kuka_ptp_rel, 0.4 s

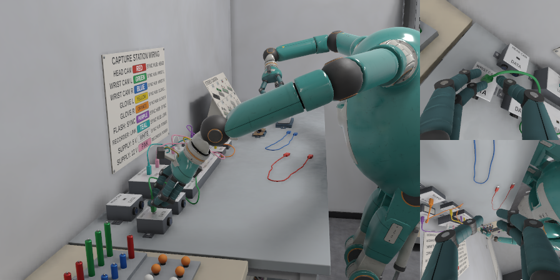R joints 68 92 -64 92 -33 77 16, 415 -308 1006, -12 74 -67, -97 7 24, 23, tips 0 -21 145, 12 19 147, -12 19 147. L joints 58 84 -69 66 -69 25 -73, 599 592 883, 68 0 -74, 37 -86 34, 19, tips 0 19 145, 12 -23 147, -12 -11 145. Torso joints 472. Base. Camera 200 1553 1275, 25 -94 -24, -97 -25 -3

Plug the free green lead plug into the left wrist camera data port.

R: GRIP(22.6)
L: PTP_REL {A1 0.47, A2 -0.13, A3 0.25, A4 -0.75, A5 0.89, A6 1.58, A7 0.39}
L: GRIP(24.5)
L: SET_index({index_x 0.0, index_y 1.8, index_z -0.9})
L: SET_middle({middle_x 0.0, middle_y -2.5, middle_z -0.1})
